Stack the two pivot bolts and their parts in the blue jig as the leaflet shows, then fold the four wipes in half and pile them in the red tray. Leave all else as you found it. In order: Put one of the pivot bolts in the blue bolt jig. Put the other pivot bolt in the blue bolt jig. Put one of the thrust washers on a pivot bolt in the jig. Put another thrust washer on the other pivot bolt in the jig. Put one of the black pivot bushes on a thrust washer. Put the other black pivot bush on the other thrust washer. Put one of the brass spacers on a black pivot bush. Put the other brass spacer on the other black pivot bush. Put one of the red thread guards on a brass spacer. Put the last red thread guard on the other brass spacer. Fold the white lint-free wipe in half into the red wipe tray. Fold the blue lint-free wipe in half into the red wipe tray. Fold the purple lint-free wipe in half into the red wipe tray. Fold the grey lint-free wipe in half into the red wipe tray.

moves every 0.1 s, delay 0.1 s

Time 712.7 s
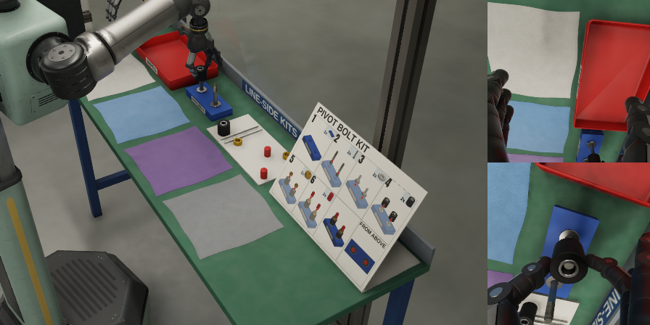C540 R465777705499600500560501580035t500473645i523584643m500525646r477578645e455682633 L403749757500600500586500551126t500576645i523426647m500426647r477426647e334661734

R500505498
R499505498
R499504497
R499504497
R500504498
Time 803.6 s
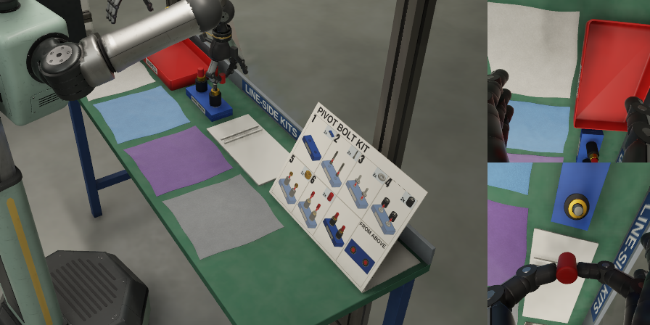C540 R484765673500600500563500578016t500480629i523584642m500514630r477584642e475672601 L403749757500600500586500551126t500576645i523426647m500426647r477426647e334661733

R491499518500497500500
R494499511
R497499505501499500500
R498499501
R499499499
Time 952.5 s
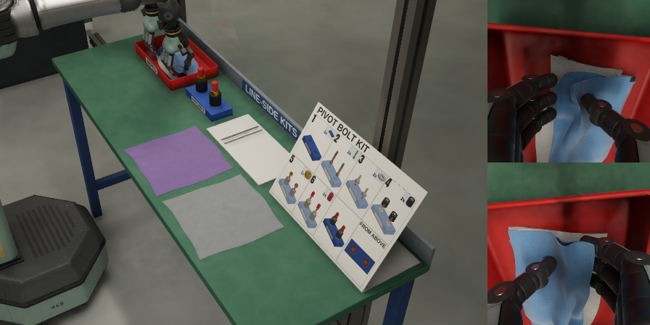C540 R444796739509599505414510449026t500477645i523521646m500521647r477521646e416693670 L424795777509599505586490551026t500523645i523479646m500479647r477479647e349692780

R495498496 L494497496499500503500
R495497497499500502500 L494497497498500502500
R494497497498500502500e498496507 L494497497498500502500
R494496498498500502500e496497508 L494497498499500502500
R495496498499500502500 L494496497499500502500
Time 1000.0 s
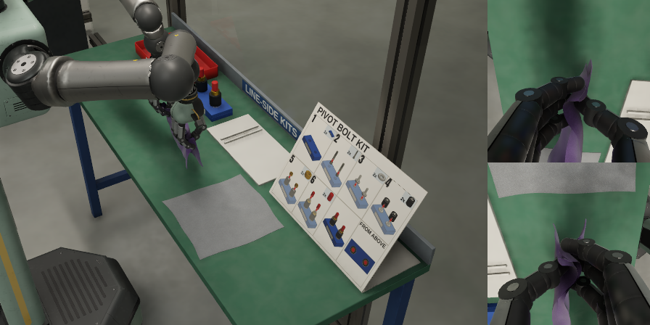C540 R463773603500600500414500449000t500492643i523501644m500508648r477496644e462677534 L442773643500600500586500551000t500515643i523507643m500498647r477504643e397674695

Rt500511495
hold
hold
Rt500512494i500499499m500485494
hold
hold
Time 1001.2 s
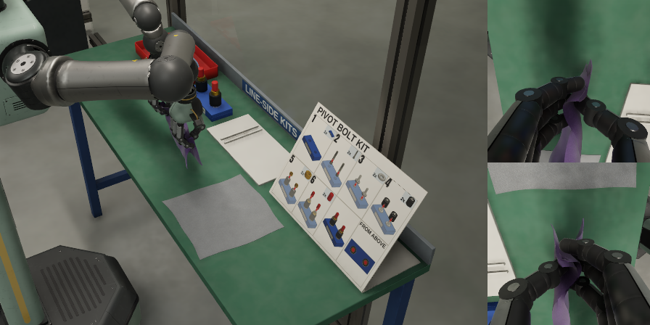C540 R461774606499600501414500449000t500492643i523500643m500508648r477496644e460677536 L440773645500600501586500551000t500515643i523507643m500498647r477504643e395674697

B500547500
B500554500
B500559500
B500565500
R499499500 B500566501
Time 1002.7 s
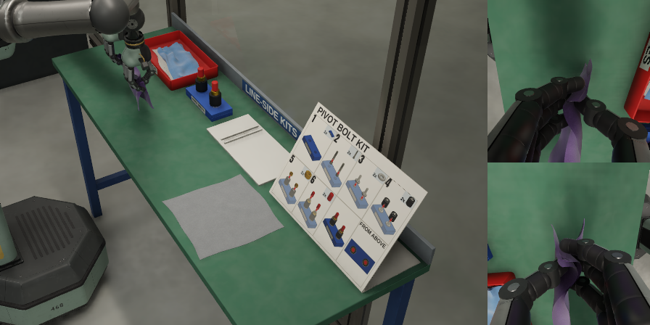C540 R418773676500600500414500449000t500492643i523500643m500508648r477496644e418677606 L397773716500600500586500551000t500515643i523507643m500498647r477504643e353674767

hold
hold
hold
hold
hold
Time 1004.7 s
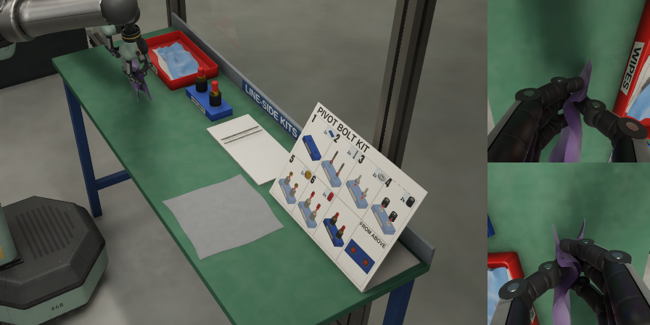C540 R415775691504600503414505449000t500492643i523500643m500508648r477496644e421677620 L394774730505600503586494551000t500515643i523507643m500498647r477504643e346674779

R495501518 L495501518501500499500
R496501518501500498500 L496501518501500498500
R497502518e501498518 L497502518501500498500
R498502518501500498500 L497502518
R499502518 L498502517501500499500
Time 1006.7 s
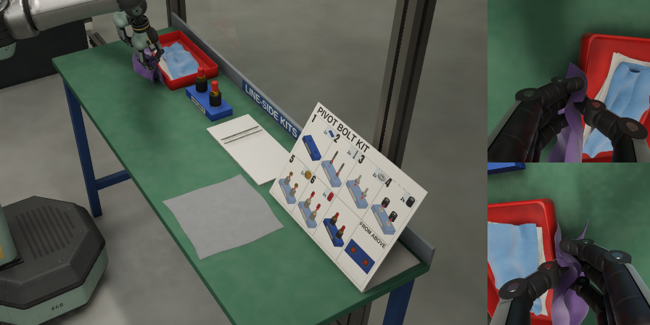C540 R423783725514599509415517450000t500492643i523500643m500508648r477496644e421682651 L402782764515598509585482550000t500515643i523507643m500498647r477504643e335678794

R514504509e497500512 L514503509
R514503508e497501512 L514503509
R514501509 L514502509
R514501508 L514501508
R515501508 L514500508
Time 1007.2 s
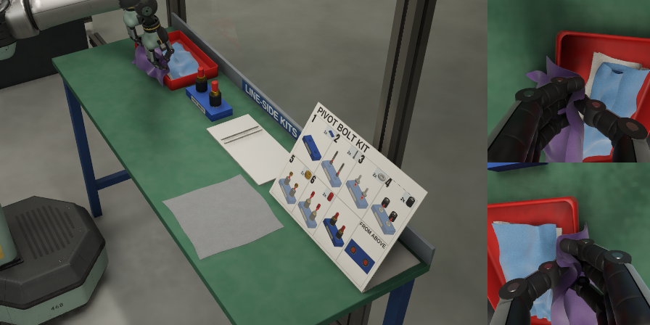C540 R431786730514599509415517450000t500492643i523500643m500508648r477496644e420683656 L410784769515598509585482550000t500515643i523507643m500498647r477504643e339680791

R515501508 L515500509
R514500508 L515500509
R514500508 L514501509
R514502509 L514502508
R514504508 L514503508
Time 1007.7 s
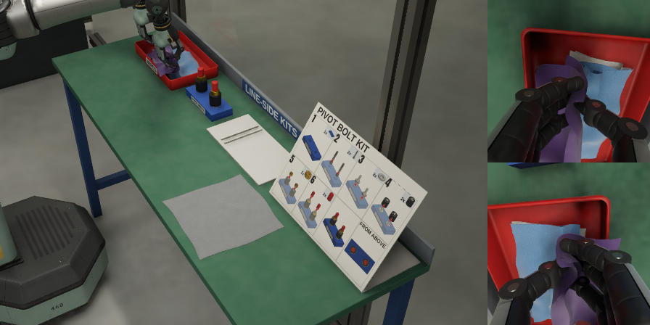C540 R439786735514599509415517450000t500492643i523500643m500508648r477496644e418685660 L419785774515598509585482550000t500515643i523508643m500498647r477504643e342683787

R513506507 L513505508
R511509507 L511508507
R510511506 L510510507
R509511505 L510510506
R509509505 L509507506
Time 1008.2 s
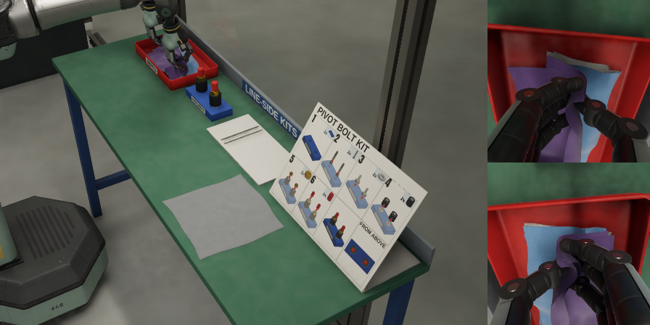C540 R446792739514599509415517450000t500492643i523500643m500508648r477496644e417689666 L426790779515598509585483550000t500515643i523508643m500498647r477504643e347687782

R506506504 L507505504
R504504502 L505503503
R503502501 L502502501
L500501501
hold
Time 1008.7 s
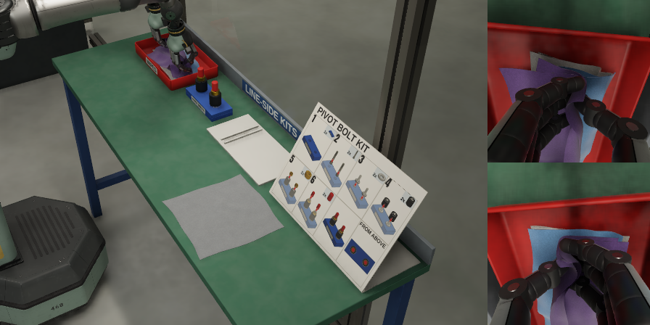C540 R450795741515599509415517450000t500492643i523500643m500508648r477496644e415692670 L429792780515598509585482550000t500515643i523508643m500498647r477504643e349691778

L499499500
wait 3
R498497499 L497496499
R497493499 L496494498
R496489498 L494490497
R495486497 L492487496e498490502
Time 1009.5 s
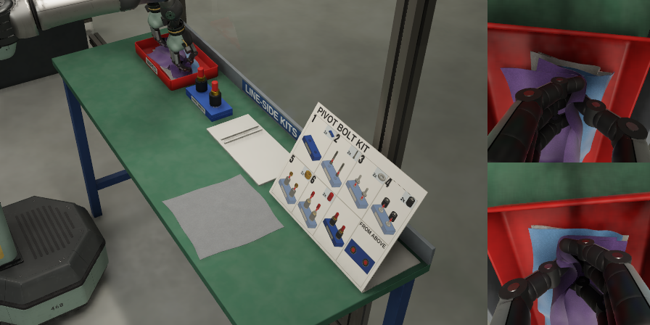C540 R449794741515599509415517450000t500492643i523500643m500508648r477496644e415692669 L429791780515598509585482550000t500515643i523508643m500498647r477504643e349690779

R491484494 L489484494e496485504
R486482492 L484484491e493486508
R482485490 L481487489
R479489488 L479490488
R479493488 L478494488
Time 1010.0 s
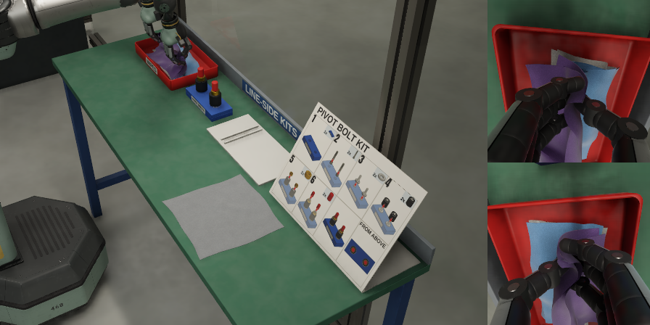C540 R444786737515598509415517450000t500492643i523500643m500508648r477496644e417686664 L423784776516598509584482550000t500515643i523508643m500497647r477504643e345682784

R479496487 L478496488
R478498487 L478498487
R478499488e502497492 L478500487t500490496m500511495
R478500487e502498492 L478500487
R478501487e502499492 L478500487
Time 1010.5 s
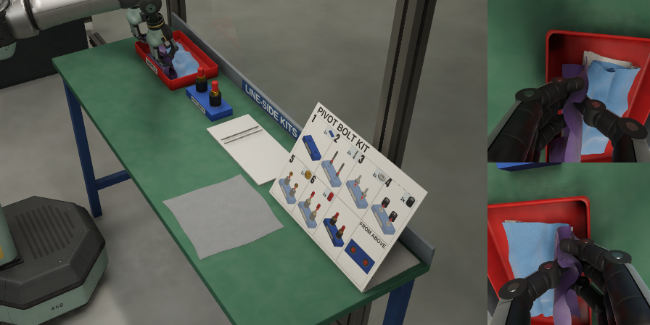C540 R433784731515598509415517450000t500492643i523500643m500508648r477496644e419683656 L411783770516598509584482550000t500515643i523508643m500497647r477504643e339679790

R478501487 L477500487500500501500
R478499488 L478499487r500501499
R480493489 L480494489
R484486490 L484487491
R488480493 L488480493r500501500
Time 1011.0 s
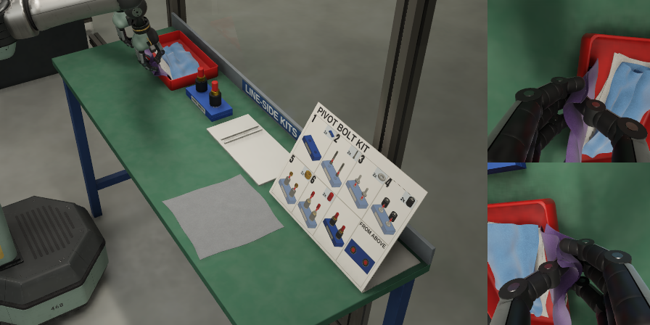C540 R422784725515598509415517450000t500492643i523500643m500508648r477496644e421682651 L401783764515598509585482550000t500515643i523508643m500497647r477504643e335678794

R493477496 L493477496
R499476500 L499476499
R504476502 L503476502e498485496
R509479505 L509479505
R513482508 L513483507
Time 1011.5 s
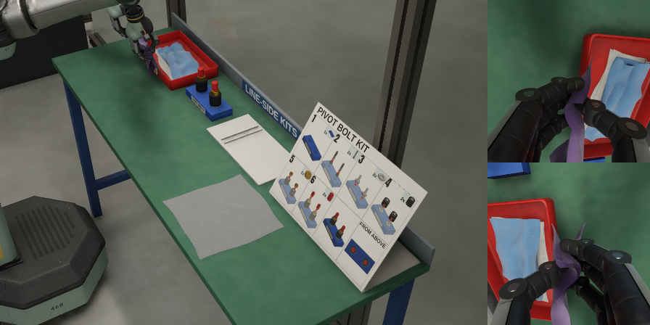C540 R419772723515598509415517450000t500492643i523500643m500508648r477496644e420675648 L398770762515598509585482550000t500515643i523508643m500497647r477505643e332670794

R516486510 L517486510
R519489511 L519489512
R519494511 L519493512
R520496512e496497513 L520496512
R520498512 L520498512
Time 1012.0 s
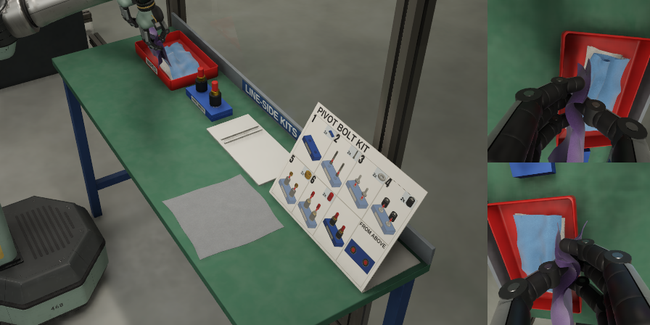C540 R429765728515599509415517450000t500492643i523500643m500508648r477496644e418673651 L407764767515599509585483550000t500515643i523508643m500497647r477505643e334668791

R520499512 L519499512
R520501511 L520500512
R520501512 L521501512
R520500512 L520501512
R520500512 L520500512
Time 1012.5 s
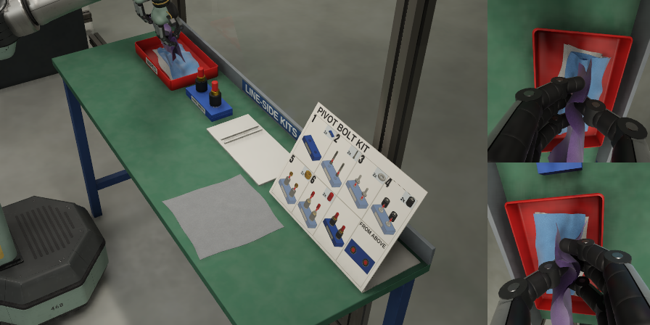C540 R440765735514599509415517450000t500492643i523500643m500508648r477496644e417673659 L419764774514599509585483550000t500515643i523508643m500497647r477505643e340671786

R520501511 L520500512
R519501511 L519501512500500499500
R519503511 L519503511
R518505511 L518505511
R515507509 L515507509
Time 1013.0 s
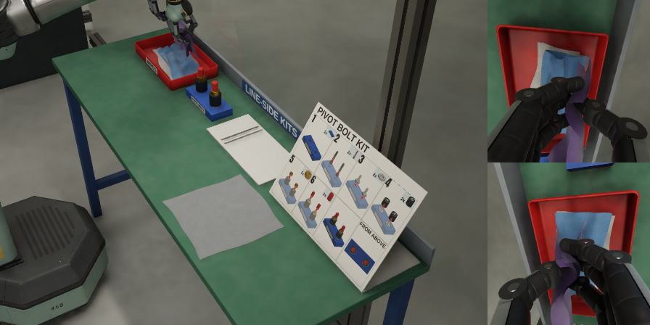C540 R452767742514599509415517450000t500492643i523500643m500508648r477496644e413677669 L430765781515599509585483550000t500515643i523508643m500497647r477505643e347675778

R511507506 L510506506
R506505503 L506505503
R502503501 L503503503501500499500
R501501500
hold
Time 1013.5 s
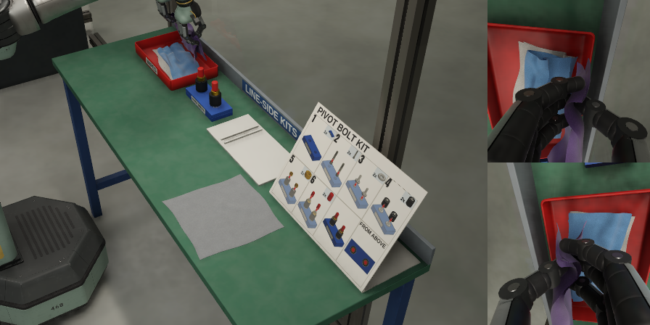C540 R458770746515599509415517450000t500492643i523500643m500508648r477496644e411681675 L437769785515598509585482550000t500515643i523508643m500497647r477505643e352681772

hold
hold
L498499499
hold
R498499498 L497499498
hold
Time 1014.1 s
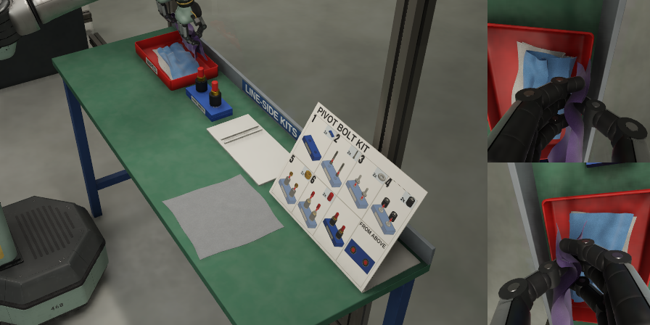C540 R458770746515599509415517450000t500492643i523500643m500508648r477496644e411681676 L437769785515598509585482550000t500515643i523508643m500497647r477505643e352681772

hold
hold
hold
hold
hold
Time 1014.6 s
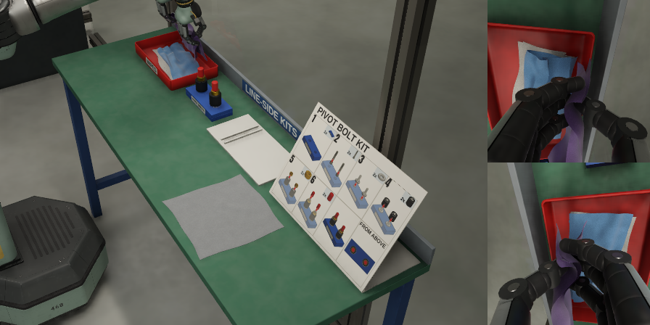C540 R458770746515598509415517450000t500492643i523500643m500508648r477496644e411681675 L437769784515598509585482550000t500515643i523508643m500497647r477505643e352680772

R499500499 L498500499
R499501499501500499500 L498501500
R500502500501500498500 L499502500
R502502501502500497500 L499503500
R503505501502500496500 L498504499
R504506501503500495500 L498505500
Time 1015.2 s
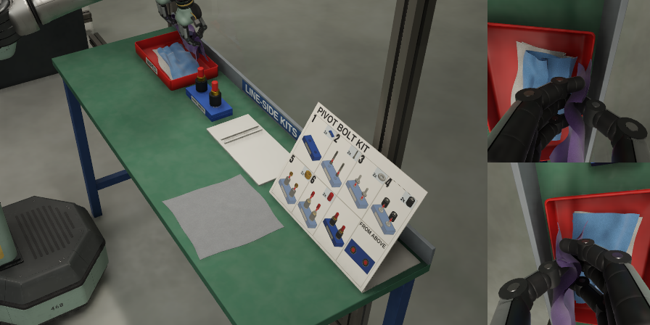C540 R459772746518598511416521450000t500492643i523500643m500508648r477496644e412682674 L437770785515598509585482550000t500515643i523508643m500497647r477505643e352681771

R503507502503500495500 L499505500
R502508501503500495500 L499506500
R501509500503500495500 L498506500
R500508500503500495500 L497506500
R500508500 L498505500
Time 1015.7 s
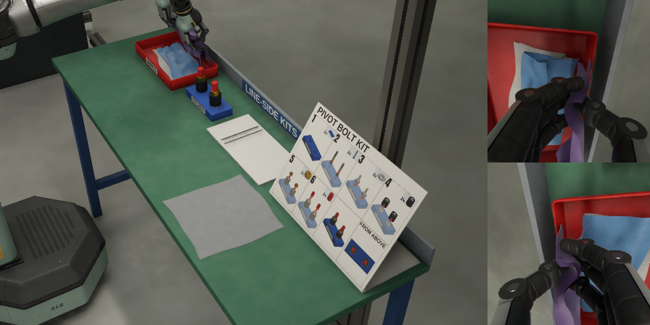C540 R461777747527595516418531452000t500492643i523500643m500508648r477496644e414684670 L437774785515598509585482550000t500515643i523508643m500497647r477505643e353684771

R499508500501500498500 L498505499
R498507500 L498505499
R499505499 L497504499
R499503499 L497502500
R499502499 L497501500
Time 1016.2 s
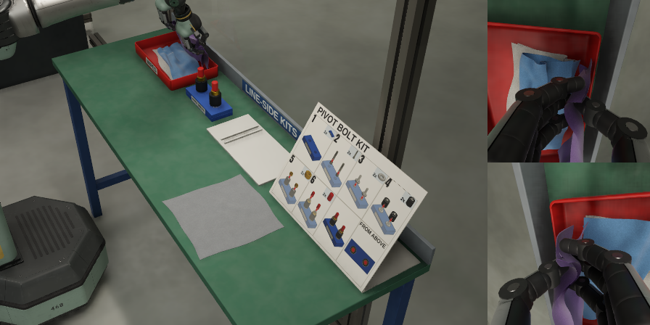C540 R461780748529594517419534452000t500492643i523500643m500508648r477496644e415686669 L437777785515598509585482550000t500515643i523508643m500497647r477505643e353686771

hold
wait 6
R498500499 L497500499
R498501499
R498503499 L496501498
R497504499 L494502497
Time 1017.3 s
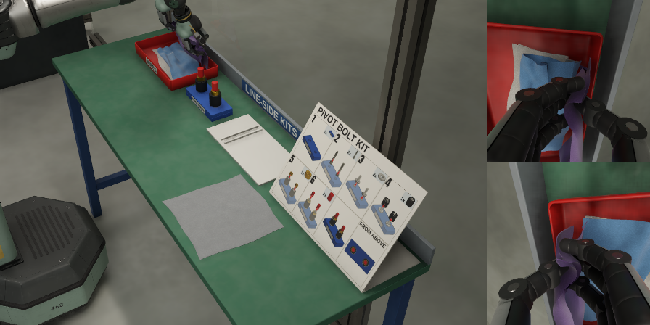C540 R461782747529594517419534452000t500492643i523500643m500508648r477496644e415687669 L437777785515598509585482550000t500514643i523508643m500497647r477505643e353686772

R496506498 L493503497
R494506496 L492504496
R493506495500500501500 L491504495
R492504495499500502500 L491503496
R491502494498500502500 L492502496
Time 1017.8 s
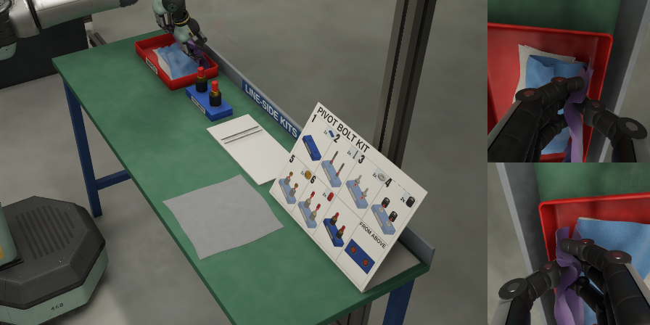C540 R459785746529594518419534452000t500492643i523500643m500508648r477496644e416688668 L434780783515598509585482550000t500514643i523508643m500497647r477505643e351685775

R491501495498500503500 L492503496
R491501495498500504500 L492504495
R491502495498500504500 L492505496
R491502495498500503500 L492505496
R491502495498500503500 L492505496
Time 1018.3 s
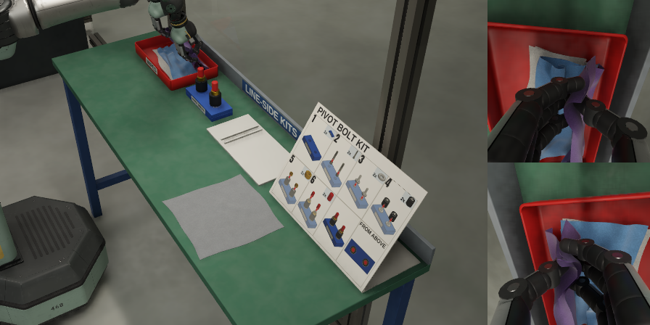C540 R455786744523596514417527451000t500492643i523500643m500508648r477496644e416689668 L431782781515598509585482550000t500514643i523508643m500497647r477505643e349685779

R491502495498500503500 L493504496499500501500
R491503494498500504500 L493505496499500502500
R492503495498500504500 L494505496499500502500
R492504495498500503500 L494506497499500502500
R492504495498500503500 L494506497
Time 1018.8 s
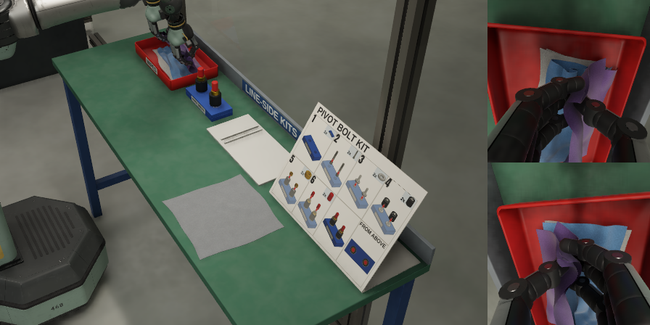C540 R451788741517598510416520450000t500492643i523500643m500508648r477496644e416689668 L427785779513599508585484550000t500514643i523508643m500497647r477505643e348686780

R492504495498500503500 L493505497499500501500
R492505496498500503500 L493505497499500502500
R492506496498500504500 L494506497499500502500
R493506495498500503500 L495507497499500501500e503503496
R494505496498500502500 L495506497499500501500
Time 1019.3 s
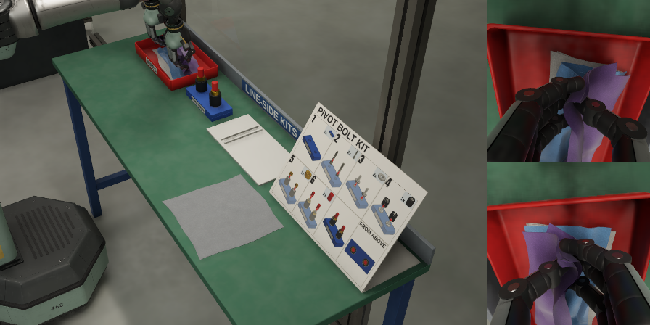C540 R447792739511599507415513449000t500492643i523500643m500508648r477496644e415691669 L425789778510599507585488551000t500514643i523508643m500497647r477505643e348688780

R493504496 L495504497
R494504497 L494504497
R496502497 L496503498
R497501498
hold
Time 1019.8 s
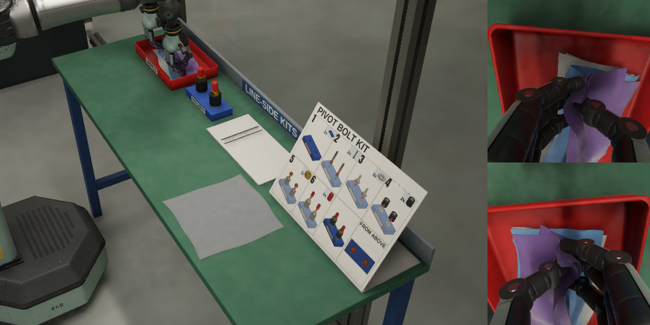C540 R444794738509599505415510449000t500492643i523500643m500508648r477496644e415692669 L423792776509599506586489551000t500514643i523508643m500497647r477505643e348689780

L498499500
hold
hold
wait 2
L499499500
L500499500
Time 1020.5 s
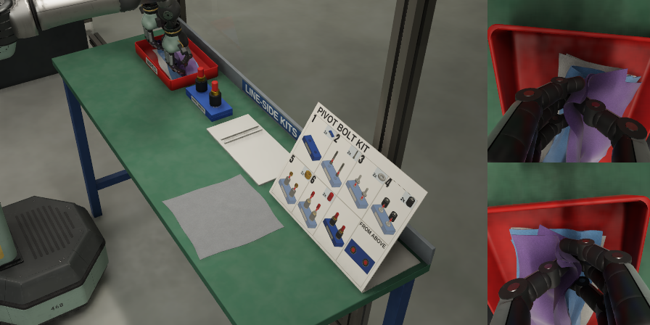C540 R444795737509599505415510449000t500492643i523500643m500508648r477496644e415692669 L423792776509599506586489551000t500514643i523508643m500497647r477505643e348689780

hold
hold
hold
R499497499 L498497499
R498494499 L498494499
R498491499 L498491499
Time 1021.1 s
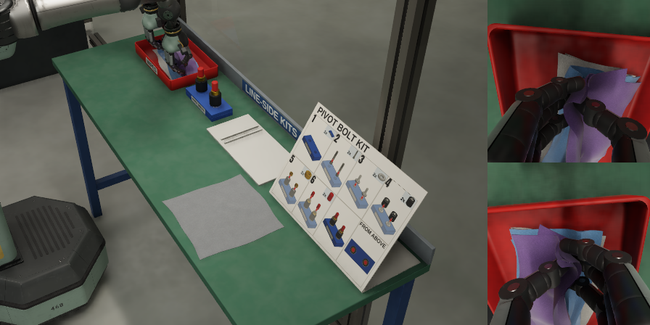C540 R444794737509599505415510449000t500492643i523500643m500508648r477496644e416692669 L423792776509599506586489551000t500514643i523508643m500497647r477505643e348689780

R498488498501500500500 L497488499500500499500
R497483498501500499500e501489496 L496484499
R496480498e500486497 L496481498501500499500
R495479498 L495480497
R495480497500500499500 L494480497
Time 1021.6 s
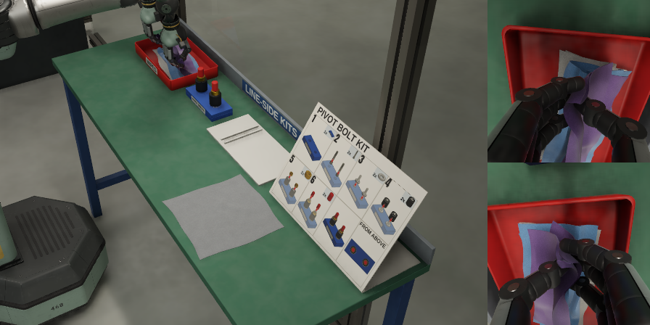C540 R443787737510599506415512449000t500492643i523500643m500508648r477496644e416687666 L422785776511599506585488550000t500514643i523508643m500497647r477505643e346684782

R494480496501500499500 L494480497500500499500
R493480495 L494482496
R493479496 L493481496501500499500
R493481496500500499500 L492481496
R491481495 L491482495
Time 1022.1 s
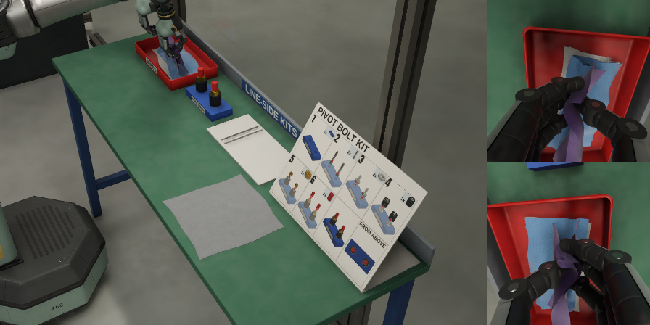C540 R441777735511599507415513449000t500492643i523500643m500508648r477496644e417680662 L419775774512599507585486550000t500514643i523508643m500497647r477505643e343677785

R489483494501500499500 L489484494
R487486492 L486487493501500499500
R484490491 L484491491
R483493491500500499500 L483494490500500499500
R482496490 L483497490500500499500
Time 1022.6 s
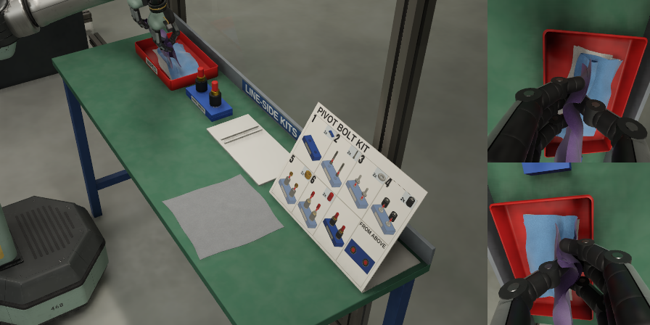C540 R435769732512599508415515449000t500492643i523500643m500508648r477496644e418675656 L413768771513599508585484550000t500514643i523508643m500497647r477505643e338672789

R482498489501500499500 L482498490
R482499489 L482499489
R482500489 L483499489e495495503
R482501489 L483501490e495498504
R482503490 L483503491501500500500e496501504
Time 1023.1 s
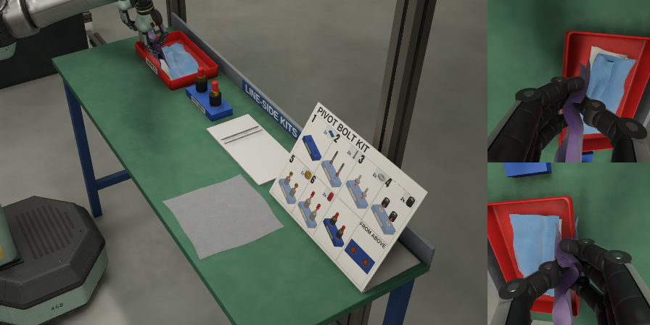C540 R426768726514599509415517450000t500492643i523500643m500508648r477496644e419674650 L404767765515599509585483550000t500514643i523508643m500497647r477505643e333670793

R484507491e501501498 L483507491e498504503
R486511492 L486510492e499504503
R488514493 L488514493
R492517496 L492516495
R497518499 L496518498
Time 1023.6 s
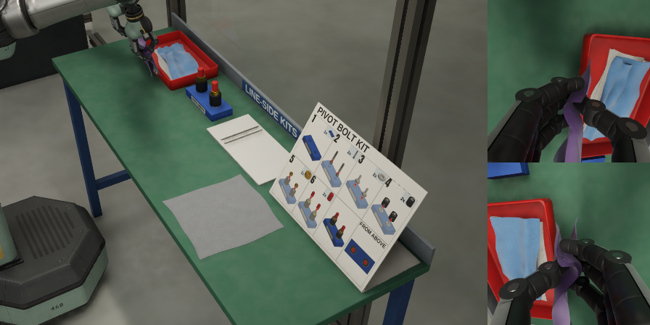C540 R418773722514599509415517450000t500492643i523500643m500508648r477496644e420676648 L397771761515598509585482550000t500514643i523508643m500497647r477505643e332671794

R502518501 L501518501
R506517503 L506516503
R511513506 L509514505500500499500
R513510508 L512510508
R515506509 L514507509
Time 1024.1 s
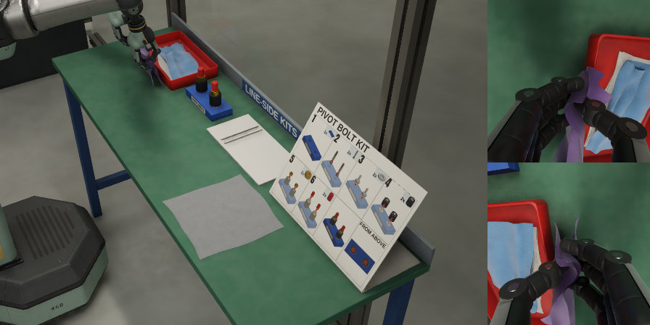C540 R420782723514599509415516450000t500492643i523500643m500508648r477496644e421682650 L398781762515598509585482550000t500514643i523508643m500497647r477505643e335677794

R516504509 L515505509
R516503509 L515503509
R516502509 L516502509
R516501510 L516501510
R516501510500500499500 L516501510
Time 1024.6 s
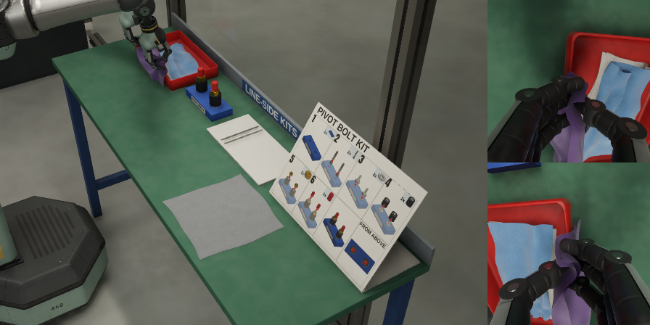C540 R429785728514599509415516450000t500492643i523500643m500508648r477496644e420684654 L407784767515598509585482550000t500514643i523508643m500497647r477505643e338680792

R516501509 L515501510
R516501509 L515501509
R516502509 L515501509
R516503509 L515502509
R514506509 L515504509
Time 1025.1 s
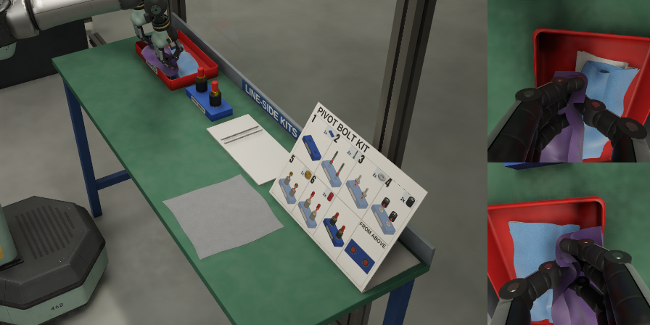C540 R438786734514599509415517450000t500492643i523500643m500508648r477496644e419686660 L416785773515598509585482550000t500514643i523508643m500497647r477505643e342683788

R514509508 L514507509
R512511507 L512510507
R511512506 L510512506
R509510506 L508510505
R507508504 L506508504
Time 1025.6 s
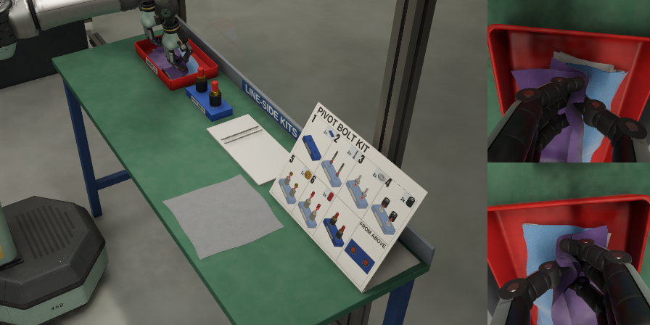C540 R446792739514599509415517449000t500492643i523500643m500508648r477496644e417691666 L424790777515598509585483550000t500514643i523508643m500497647r477505643e346688783

R505504503 L504505503
R503502501 L503503502
R501501500
hold
hold
